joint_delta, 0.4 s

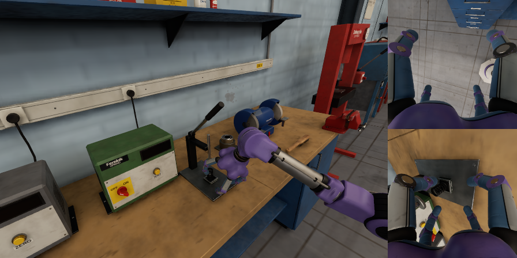R joints 27 16 91 38 -104 -78, 737 -417 68, 52 -18 -83, -22 92 -33, 101, tips 0 -61 179, 59 0 179, 0 60 179, -59 0 179. L joints 17 126 130 -95 80 -48, 466 414 379, 39 14 -91, 46 -89 6, 195, tips 0 110 179, 110 0 179, 0 -110 179, -110 0 179. Camera 507 169 589, 46 -79 -41, -88 -47 -8

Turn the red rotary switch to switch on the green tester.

R478546559656447690538t500482500i520500500m500520500r479500500 L499501500501499500500
